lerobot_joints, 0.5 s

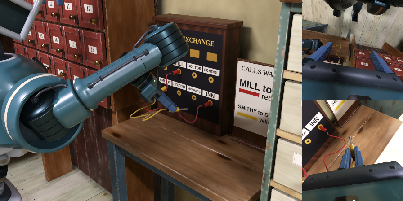R joints 120 25 -119 114 -107 92 127, 489 -178 163, 51 -47 -72, -67 -74 1, 12. L joints 169 26 -113 83 -22 115 -122, 259 126 508, 0 0 -100, 0 100 0, 110. Torso joints 337. Base. Camera -221 -896 594, 61 70 -37, 75 -66 -3
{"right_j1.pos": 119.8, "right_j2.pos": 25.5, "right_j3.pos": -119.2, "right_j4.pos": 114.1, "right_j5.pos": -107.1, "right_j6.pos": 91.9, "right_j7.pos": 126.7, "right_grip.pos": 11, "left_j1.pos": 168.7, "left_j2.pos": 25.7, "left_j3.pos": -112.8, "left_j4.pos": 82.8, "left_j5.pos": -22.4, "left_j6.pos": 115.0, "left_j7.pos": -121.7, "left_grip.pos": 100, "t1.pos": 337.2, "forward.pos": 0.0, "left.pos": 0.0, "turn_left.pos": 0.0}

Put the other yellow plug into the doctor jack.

{"right_j1.pos": 122.4, "right_j2.pos": 27.9, "right_j3.pos": -116.1, "right_j4.pos": 111.6, "right_j5.pos": -110.5, "right_j6.pos": 79.1, "right_j7.pos": 104.5, "right_grip.pos": 0, "left_j1.pos": 168.7, "left_j2.pos": 25.7, "left_j3.pos": -112.8, "left_j4.pos": 82.8, "left_j5.pos": -22.4, "left_j6.pos": 115.0, "left_j7.pos": -121.7, "left_grip.pos": 100, "t1.pos": 337.2, "forward.pos": 0.1, "left.pos": 0.0, "turn_left.pos": 0.0}
